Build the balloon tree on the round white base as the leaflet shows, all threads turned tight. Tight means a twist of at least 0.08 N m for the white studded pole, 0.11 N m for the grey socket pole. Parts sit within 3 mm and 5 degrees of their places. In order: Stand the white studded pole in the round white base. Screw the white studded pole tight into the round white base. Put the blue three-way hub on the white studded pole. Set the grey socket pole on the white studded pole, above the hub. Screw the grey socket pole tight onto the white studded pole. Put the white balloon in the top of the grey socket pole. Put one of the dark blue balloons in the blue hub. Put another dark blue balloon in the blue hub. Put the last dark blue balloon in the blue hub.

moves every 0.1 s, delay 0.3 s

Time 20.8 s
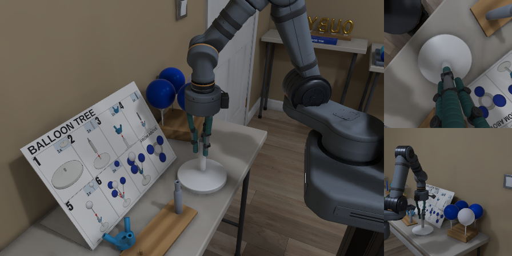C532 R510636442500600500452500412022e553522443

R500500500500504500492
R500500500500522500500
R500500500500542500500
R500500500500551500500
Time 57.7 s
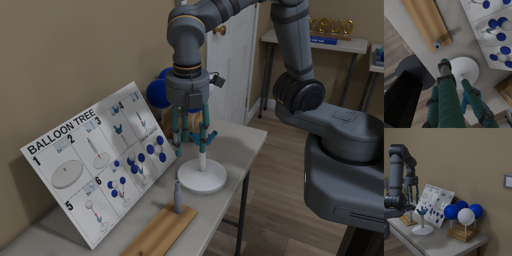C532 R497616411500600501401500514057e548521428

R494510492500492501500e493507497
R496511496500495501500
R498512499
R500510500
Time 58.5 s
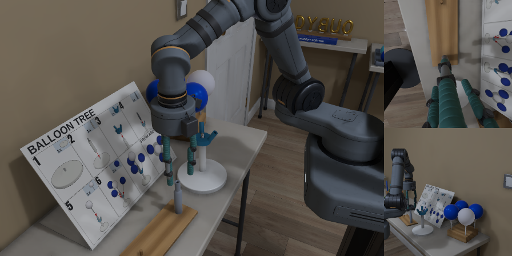C532 R491626404500600500401500487057e540526424

R500511500
R501519500
R501524500
R500527500
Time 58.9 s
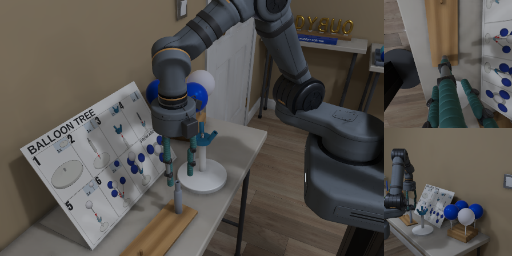C532 R491628404500600500401500487048e539527423

R500527500
R500527500
R500525500
R500520500
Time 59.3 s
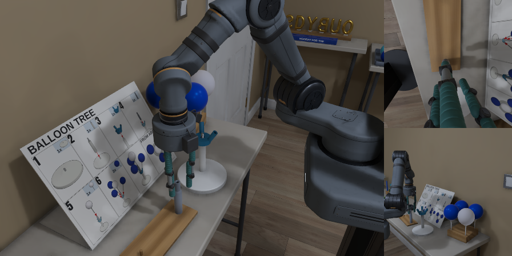C532 R492640404501600501401501487047e535531422

R500513500
R500506500
R500502500
hold
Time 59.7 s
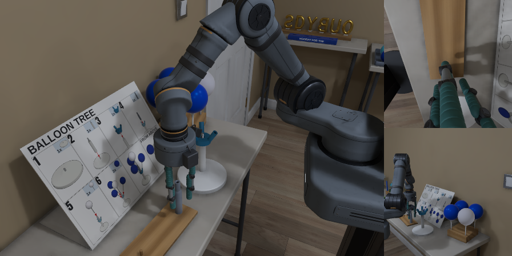C532 R492649404500600500401500487046e531534420

R500500500500500500468
hold
hold
hold
hold
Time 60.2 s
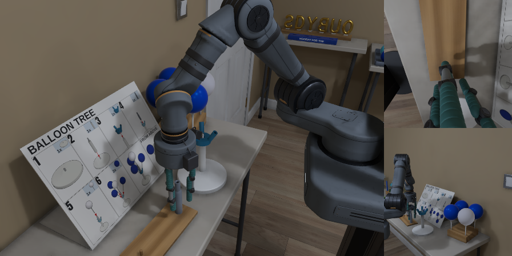C532 R492649404500600500401500487044e531535420

hold
hold
hold
R500500500500500500492
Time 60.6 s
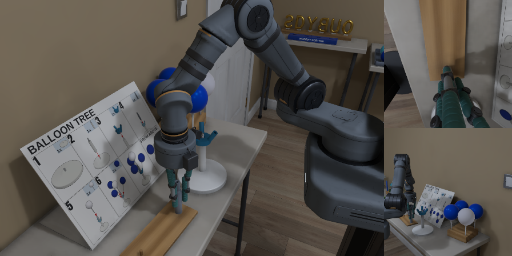C532 R492649404500600500401500487021e531535420

hold
hold
hold
hold
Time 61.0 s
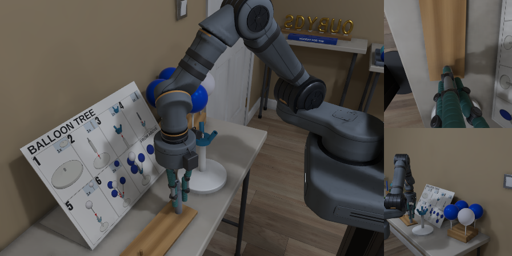C532 R492649404500600500401500487021e531535420

R500494500
R500486500
R501474501
R502464502500499500500
R505459508500495500500
R508457515500490500500
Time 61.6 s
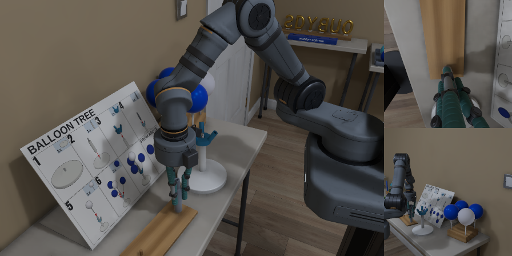C532 R492645404500600500401500487021e534532421

R512457521500486499500
R514456525500484499500
R515458528501483499500
R516461532501483499500
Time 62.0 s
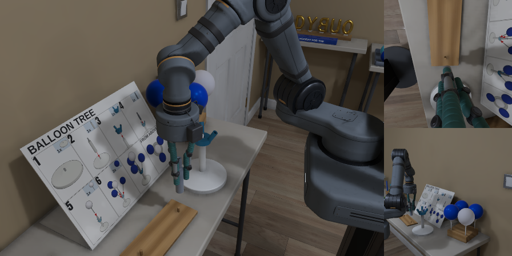C532 R494627408499600500403499477021e545524428

R517465536501483499500
R517469539500483499500
R516473541500483499500
R515477539501484499500
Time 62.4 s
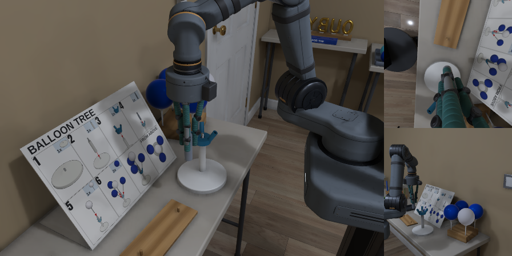C532 R501609421499600500412499453021e558519436

R512485532501488499500
R509492523501491500500
R505500513501495500500
R502505505
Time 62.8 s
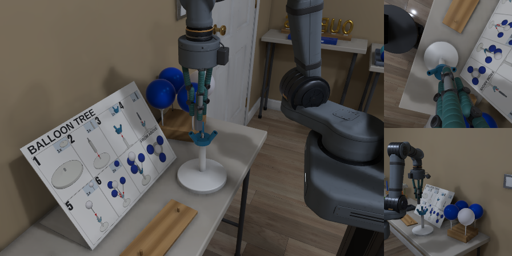C532 R508598437500600500425499434021e567518443

R500505501
hold
hold
hold
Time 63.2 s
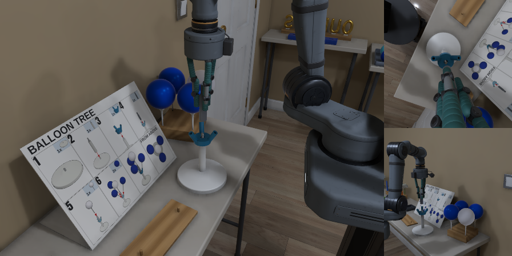C532 R510598442500600500429500429021e568518444

R500505500
R500511500
R500518501
R499521501
R500517501
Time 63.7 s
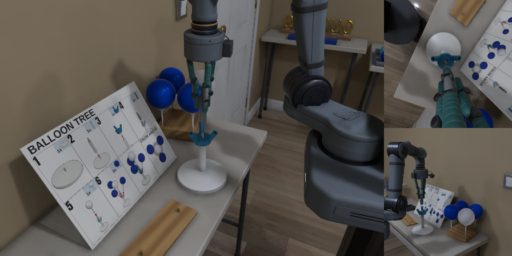C532 R510600442500600501429500430021e568518444

R500512500
R500509500
R500508500
R500508500
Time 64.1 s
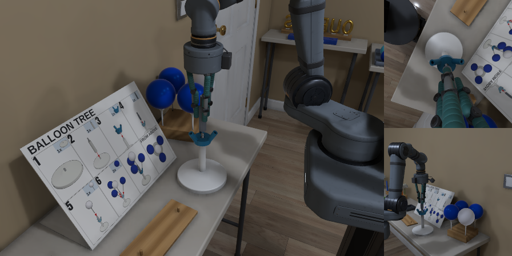C532 R510608443500600500429500430021e566518444

R500507500
hold
R500502500
hold
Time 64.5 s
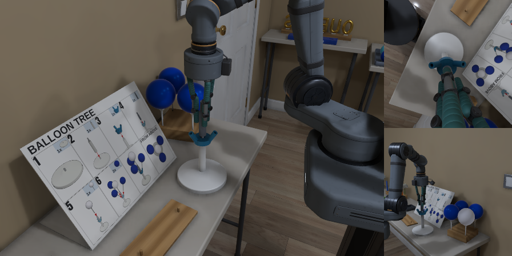C532 R510612442500600500429500430021e565519444

hold
R500502501500523500500
R500502501500546500500
R500502500500555500500
R500502500500556500500
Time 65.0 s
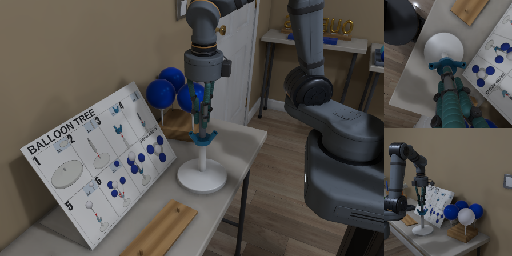C532 R510612442500600500426500432021e565518444

R500502500499556500500
R500502500499556500500
R500502500500556500500e499500501
R500502500500557500500
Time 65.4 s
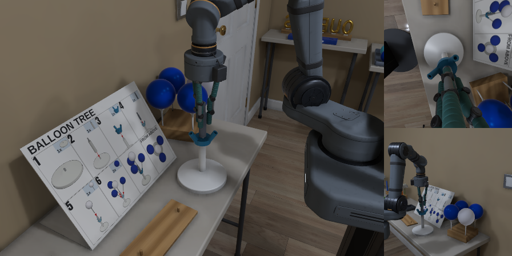C532 R510612442500600500400500507021e565518443

R500502501499556500500
R500502500500556500500
R500502500500556500500
R500502501500556500500
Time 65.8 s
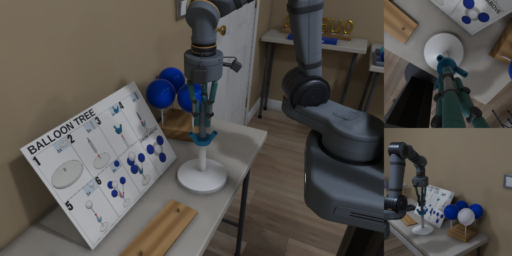C532 R510612442500600500438500578021e565518443

R500502501500556500500
R500502500500556500500
R500502500500556500500
R500502501500557500500
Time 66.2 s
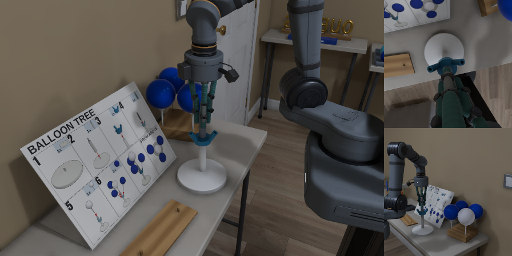C532 R510612442500600500516500599021e565517441

R500502501500556500500
R500502500500556500500
R500502501500557500500
R500502501500556500500
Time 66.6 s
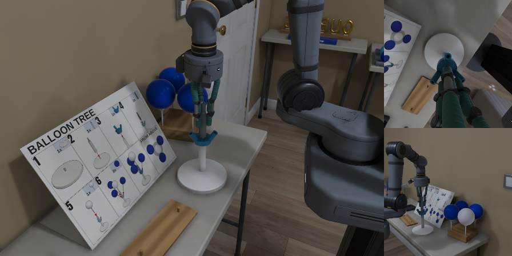C532 R510612442500600500584500554021e565517438

R500502501500556500500
R500502501500556500500
R500502501500556500500e498501494
R500502501500556500500
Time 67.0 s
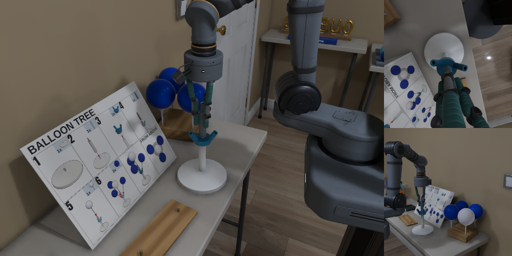C532 R510612442500600500597500475021e564517434

R500502501500556500500
R500502501500556500500
R500502501500556500500
R500502501500553500500
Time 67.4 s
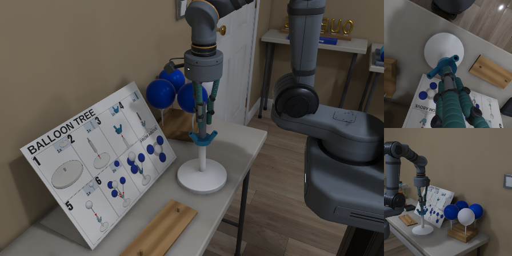C532 R510612442500600500546500411021e564517431

R499502501500533500500
R500502501500512500500
R500502501
hold
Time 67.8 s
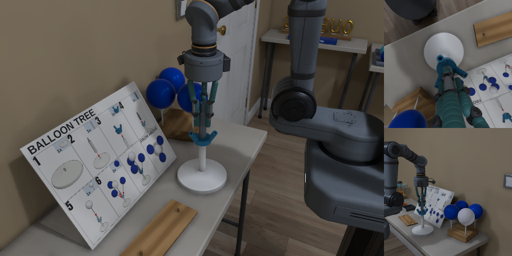C532 R510612442500600500471500404021e563517427

R500502501500500500510
hold
hold
hold
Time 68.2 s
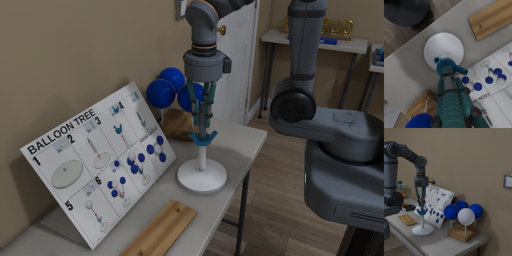C532 R510612442500600500467500406021e563517427

R500500499500497500500
R500500500500478500500
R500500500500458500500
R500500500500449500500e502500513
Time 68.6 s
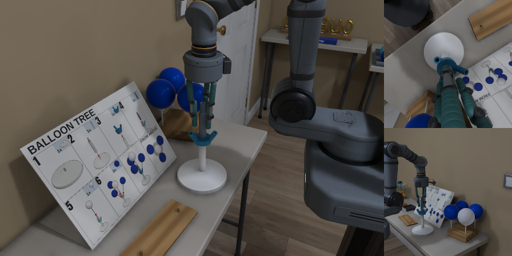C532 R510612443500600500468500405031e563517427

R500500500500447500500
R500500500500447500500
R500500499500448500500
R500500499500447500500
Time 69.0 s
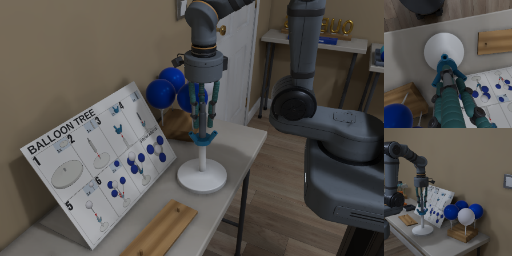C532 R510613442500600500528500404031e563517431

R500500500500447500500
R500500501499447500500
R500500500499448500500
R500500500500447500500
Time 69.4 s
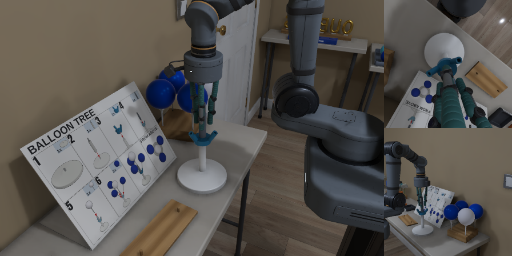C532 R510612442500600501588500453031e564517434

R500500500500446500500
R500500500499447500500
R500500500499448500500
R500500500500447500500
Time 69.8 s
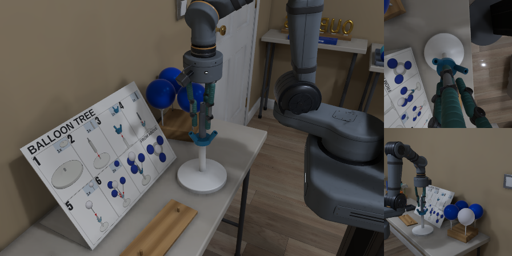C532 R510612442500600501595500530031e564517437

R500500500500448500500
R500500500500448500500
R500500500500447500500
R500500500500447500500
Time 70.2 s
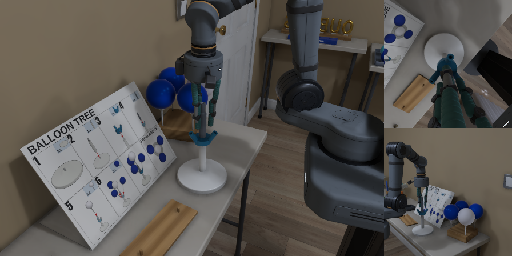C532 R510612442500600501545499589031e565517440

R501500500499447500500
R501500500499447500500
R500500500500447500500
R499500500500447500500
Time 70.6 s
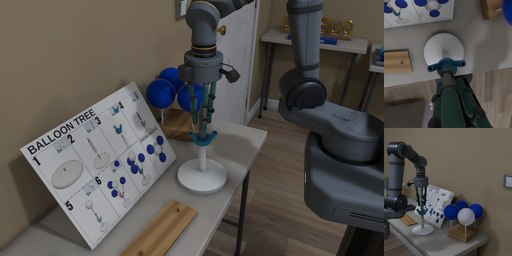C532 R510612442500600501468499595031e565518442

R500500500500447500500
R500500500500447500500
R500500500500447500500
R500500500500447500500
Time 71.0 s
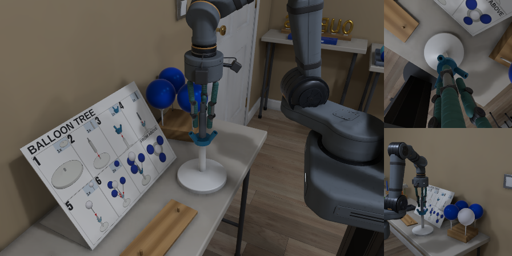C532 R510612442500600500410500544031e565518443

R500500500500446500500
R500500500500447500500
R500500500500451500483
R500500500500469500500
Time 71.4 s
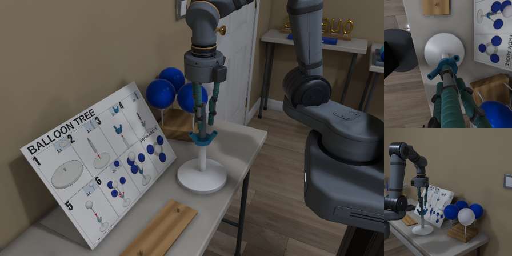C532 R510612442500600500406500466031e565518444

R500500500500489500500
hold
hold
hold
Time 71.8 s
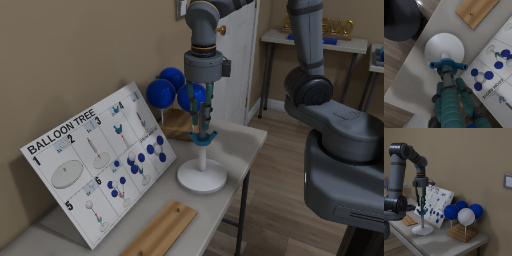C532 R510612442500600500439500420023e565519444

R501500500500504500492
R500500500500522500500
R500500500500541500500
R500500500500551500500
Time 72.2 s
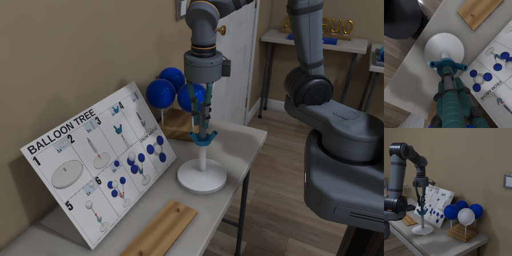C532 R510612442500600500439500421021e565519444

R500500500500552500500
R500500500500553500500e501500501
R500500500500553500500
R501500500500553500500
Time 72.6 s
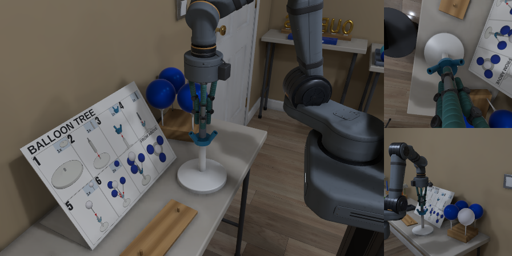C532 R510612442500600500405500469021e565518443

R500500500500553500500
R500500500500553500500
R500500500500552500500
R500500500500552500500
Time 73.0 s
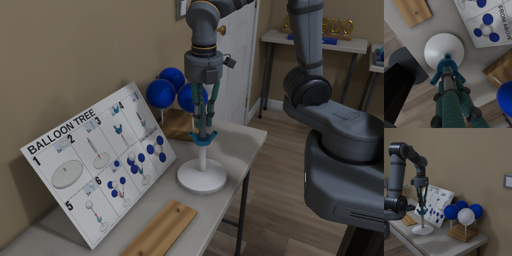C532 R510612442500600500411500546021e565518443

R500500500500553500500
R500500500500553500500
R500500500500553500500
R500500500500553500500
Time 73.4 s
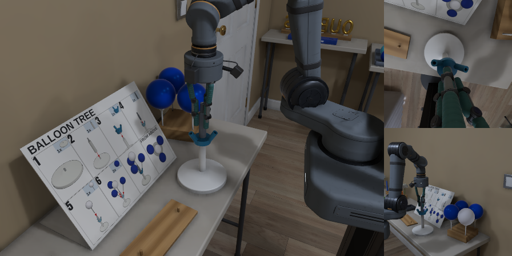C532 R510612442500600500470500595021e565518442

R500500500500552500500
R500500500500552499500
R500500500500552500500
R501501500500552500500e500500497
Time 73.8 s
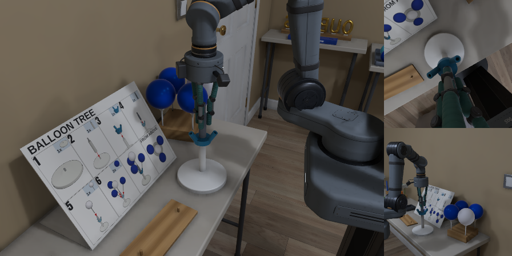C532 R510613442500600500547500588021e565517439

R500501500500553500500
R500501501500552500500
R500501500500553500500
R500501500500553500500
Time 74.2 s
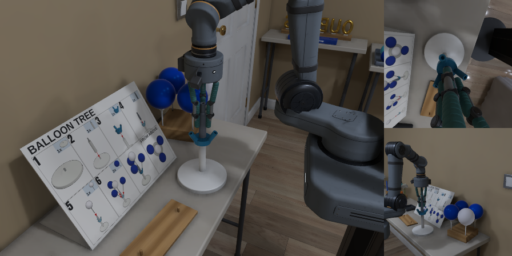C532 R510613442500600500596500529021e564517437

R500501500500552500500
R500501500500552500500
R500501500500552500500
R500501500500553500500e498500494
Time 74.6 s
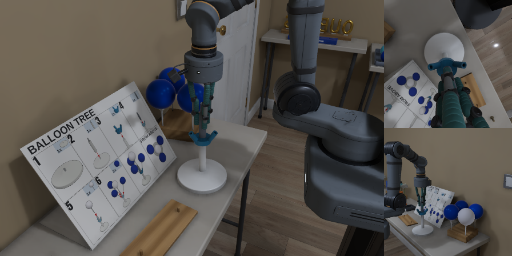C532 R510613442500600500588500453021e564517434

R500501500500553500500
R500501501500553500500
R500501500500549500500
R500501500500531500500
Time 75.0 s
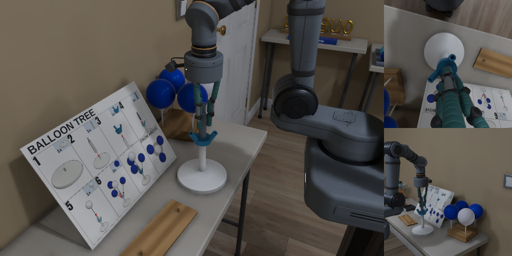C532 R510613442500600500529500404021e563517430

hold
hold
hold
R500501500500500500510
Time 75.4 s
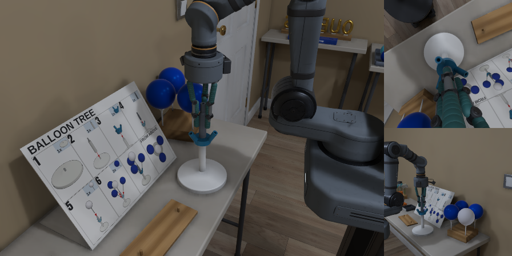C532 R510613442500600500472500404021e563517428

hold
hold
R500500500500499500500
hold
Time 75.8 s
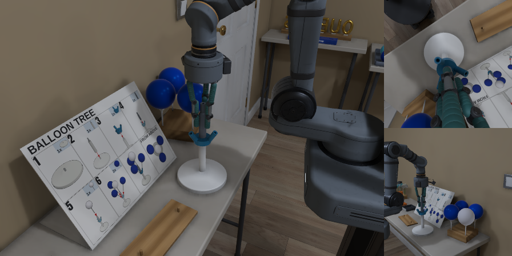C532 R510613442500600500472500404026e563517428

hold
R500499500500488500500
R500499500500467500500
R500500501500453500500
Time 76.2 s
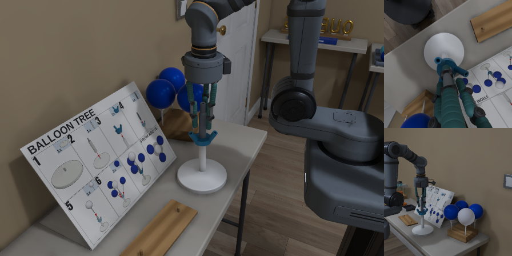C532 R510613442500600500472500404031e563517428

R500501501500448500500
R500500500500447500500
R500500499500447500500
R500500500500448500500e502501512
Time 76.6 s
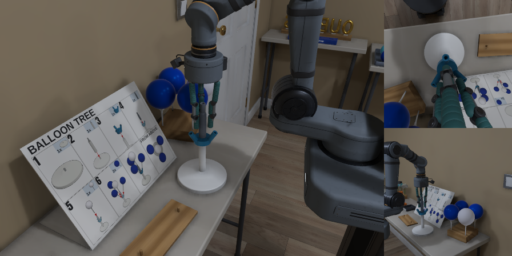C532 R510613443500600500533500405031e563517431

R500500500499448500500
R501500500499448500500
R500500500500448500500
R499500500500448500500
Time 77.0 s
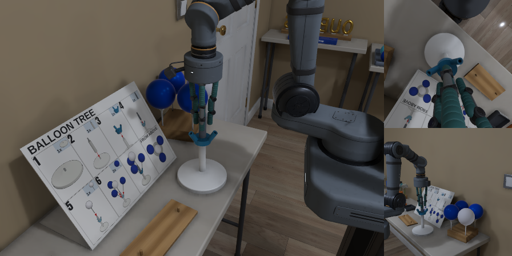C532 R510613442500600500590500457031e564517435

R500500500499448500500
R500500500499448500500
R500500500500448500500
R500500500500448500500
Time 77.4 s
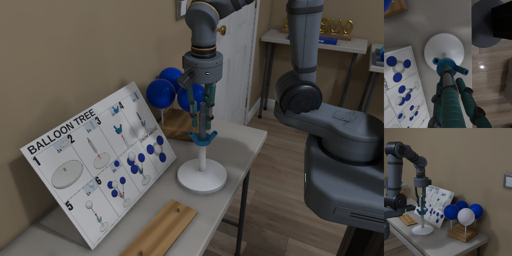C532 R510613442500600500594500534031e564517438

R500500500500448500500
R500500500500447500500
R500500500500448500500
R500500500499448500500
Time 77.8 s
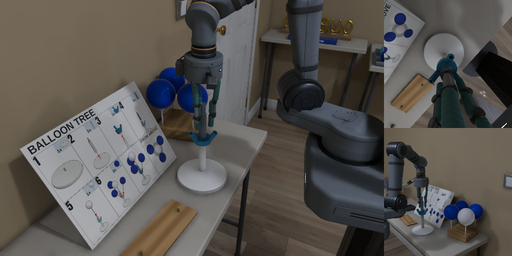C532 R510613442500600501542499591031e565518440

R500500500499447500500
R500500500500447500500
R500500500500448500500
R500500499500448500500
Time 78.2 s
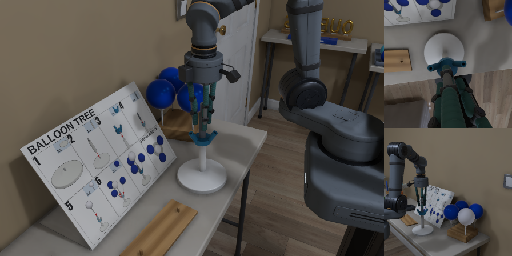C532 R510613442500600500465500594031e565518442

R500500500500447500500
R500500500500447500500
R500500500500448500500
R500500500500448500500
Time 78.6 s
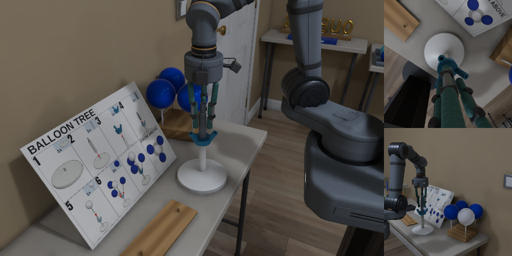C532 R510613442500600500409500541031e565518443

R500500500500447500500
R500500500500448500500
R500500500500448500500
R500500500500459500483
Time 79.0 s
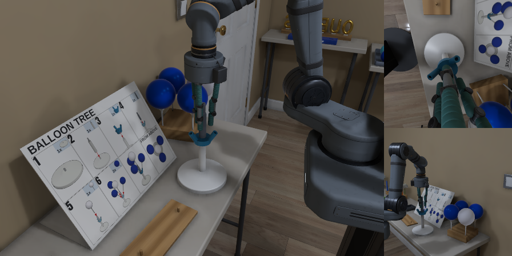C532 R510613442500600500406500465031e565519444

R500500500500481500500
R500500500500495500500
hold
hold
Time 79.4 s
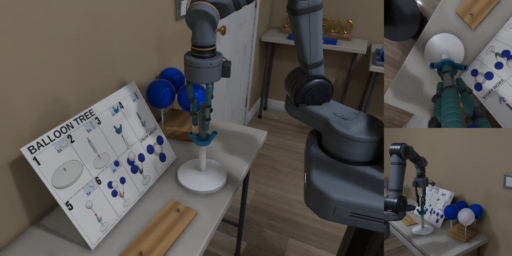C532 R510613442500600500440500420024e565519444

hold
R501500500500512500492
R501500500500533500500
R500500500500547500500
